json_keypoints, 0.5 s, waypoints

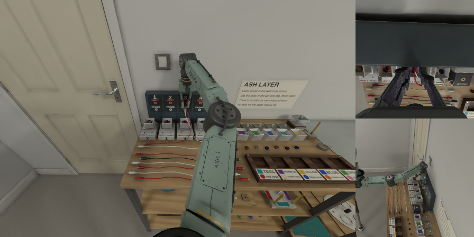R 902 -34 973, 7 0 -100, 3 -100 0, 21. Base. Camera 243 2 1344, 81 1 -59, 2 -100 0
{"arm": {"points": [893.9, -34.3, 1092.6, 901.7, -13.9, 972.8, 903.0, -54.6, 972.9]}, "base": [0.0, 0.0, 0.000]}

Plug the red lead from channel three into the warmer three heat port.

{"arm": {"points": [867.1, -30.0, 1136.9, 874.9, -11.1, 1017.2, 876.1, -48.7, 1017.3]}, "base": [0.2, 0.0, 0.000]}
